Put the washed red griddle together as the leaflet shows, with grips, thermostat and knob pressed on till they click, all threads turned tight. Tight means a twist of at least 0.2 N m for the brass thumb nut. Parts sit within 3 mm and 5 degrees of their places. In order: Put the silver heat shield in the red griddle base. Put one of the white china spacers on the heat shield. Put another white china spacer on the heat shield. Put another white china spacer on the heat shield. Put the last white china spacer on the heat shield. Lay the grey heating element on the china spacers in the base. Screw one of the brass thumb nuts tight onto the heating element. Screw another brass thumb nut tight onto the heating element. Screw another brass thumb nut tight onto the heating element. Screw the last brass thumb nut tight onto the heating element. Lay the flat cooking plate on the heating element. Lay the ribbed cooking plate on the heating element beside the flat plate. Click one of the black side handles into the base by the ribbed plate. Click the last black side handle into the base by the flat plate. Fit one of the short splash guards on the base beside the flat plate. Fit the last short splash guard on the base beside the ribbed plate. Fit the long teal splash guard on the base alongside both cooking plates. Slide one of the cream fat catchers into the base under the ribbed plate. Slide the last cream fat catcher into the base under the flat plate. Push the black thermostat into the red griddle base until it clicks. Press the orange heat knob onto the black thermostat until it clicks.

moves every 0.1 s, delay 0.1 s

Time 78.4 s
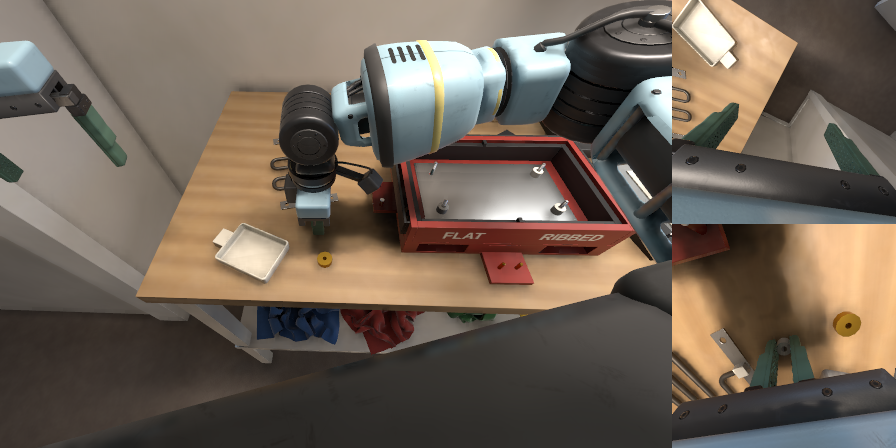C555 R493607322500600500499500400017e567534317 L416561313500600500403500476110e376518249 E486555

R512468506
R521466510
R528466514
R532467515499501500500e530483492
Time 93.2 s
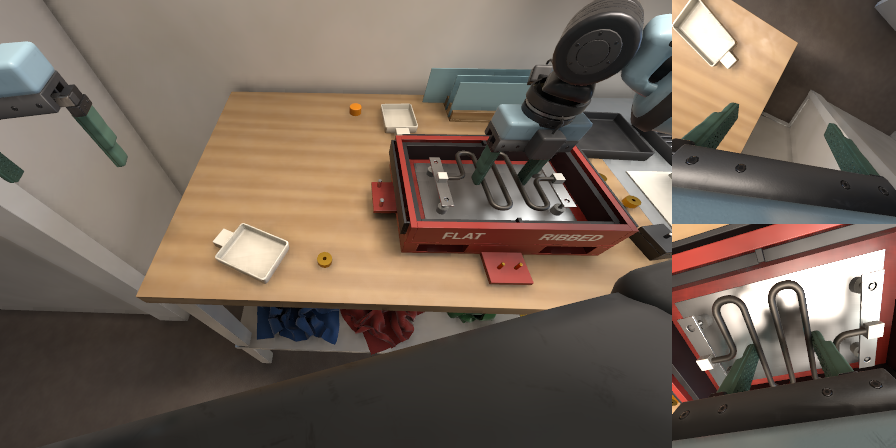C555 R572590334499600499600501498067e631535285 L416562313500600500403500476110e376518249 E486555

R500504500
R500505500
R500505500
R500505500
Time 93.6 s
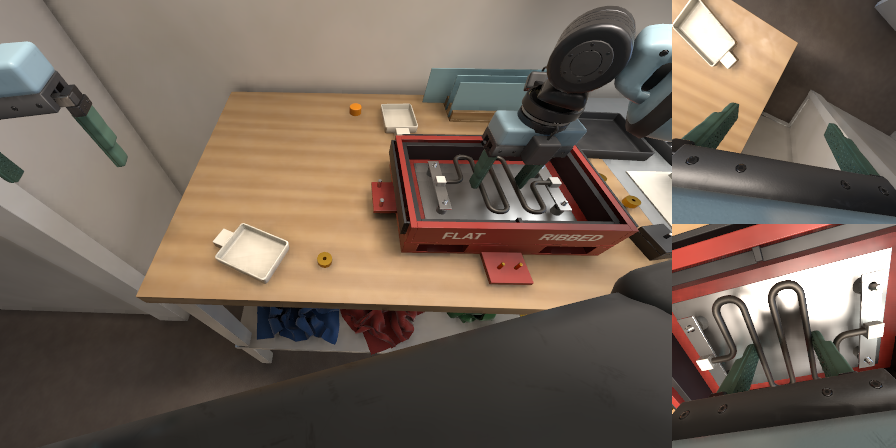C555 R572592334499600499600501498067e631536285 L416562313500600500403500476110e376518249 E486555

R500505500
R500503500
R500499500
hold
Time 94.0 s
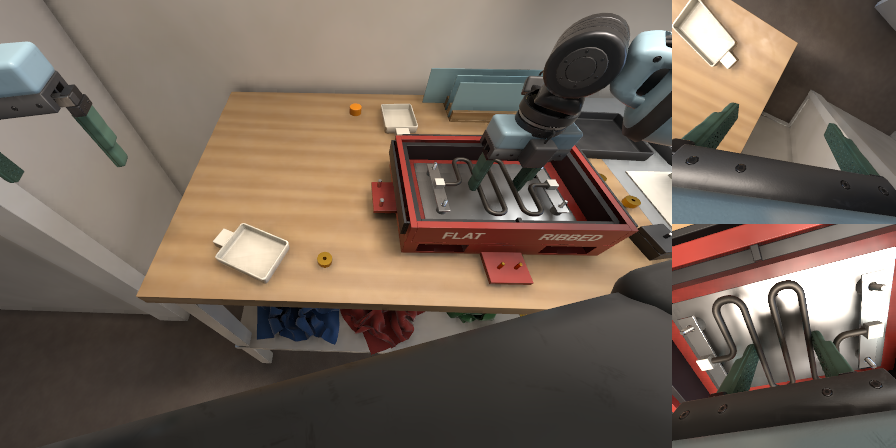C555 R572593335499600499600501498067e631537285 L416562314500600500403500476110e376518249 E486555

hold
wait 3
R500500500500500500513 L512505499500503500460
R500498500 L525510497500507500460
R500486500 L536515496500511500460
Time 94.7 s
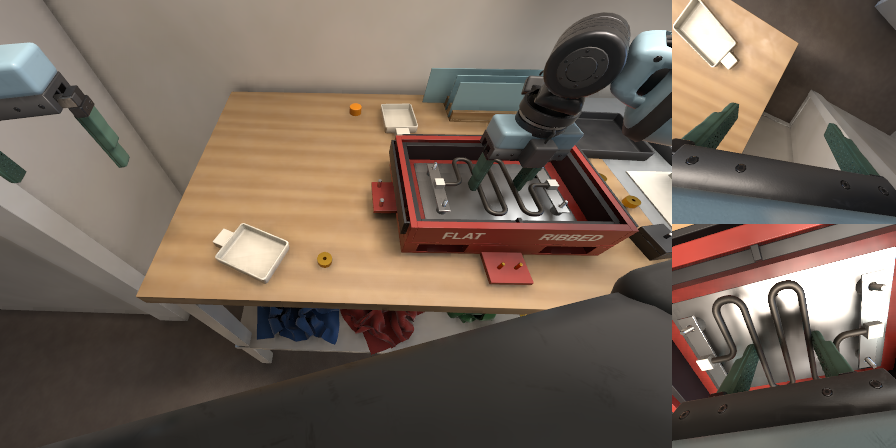C555 R572593334499600499600501498070e631537285 L418562313500600500403500477109e376518250 E486555

R500473499 L542518495500512500460
R500471499 L547520494500513500460e516501520
R500477500 L547519494500514500500
R500487500 L547519494500514500500
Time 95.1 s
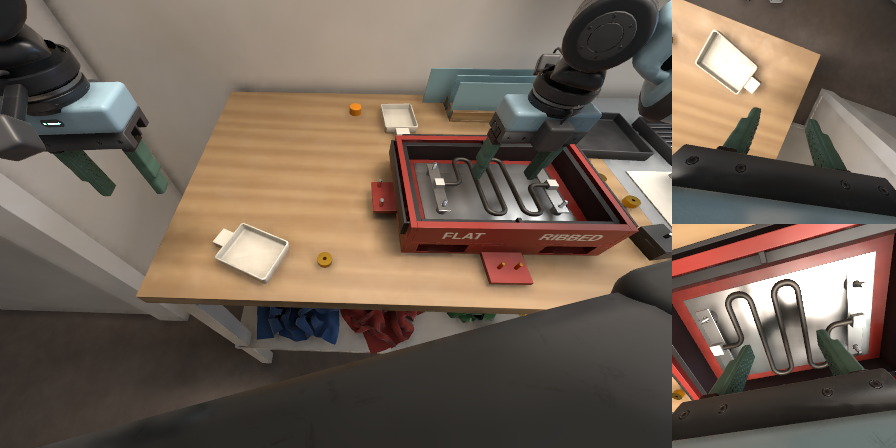C555 R572584334499600499600501498080e631535285 L436570311500600500400500495051e382519257 E486555

L547520495500513499500
L547520495500513499500e526506524
R500500500 L547520494500514500500e529505524
L547519494500514500500e531505523
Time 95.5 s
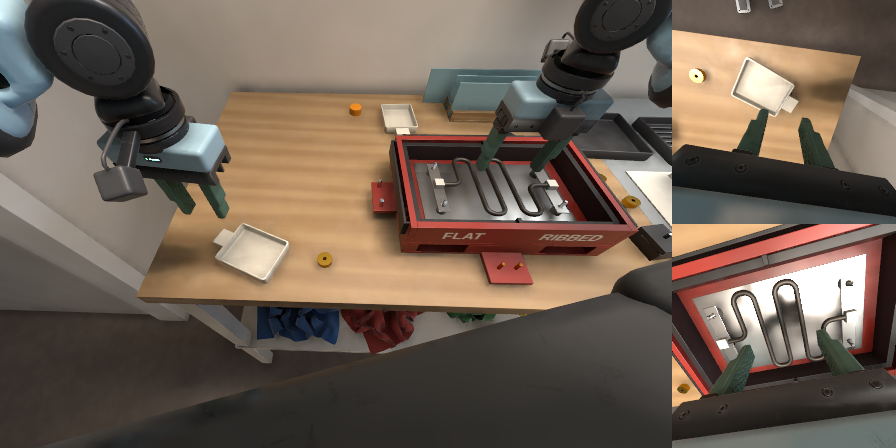C555 R572581334499600499600501498080e631534285 L456579309500600500401500516040e392521268 E486555

L547519495500513500500
L546520495500513500500
L546519495500513499500
L543518495500512499500
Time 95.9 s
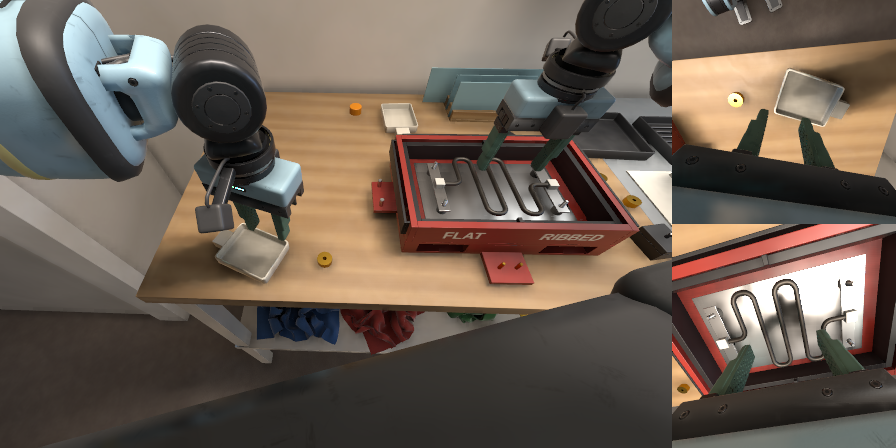C555 R572580334499600499600501498080e631534285 L477587307499600500407499536040e407525278 E486555

L537515495500511500500e531506512
L527511497500508500500
L517507498500505500500
L508504499
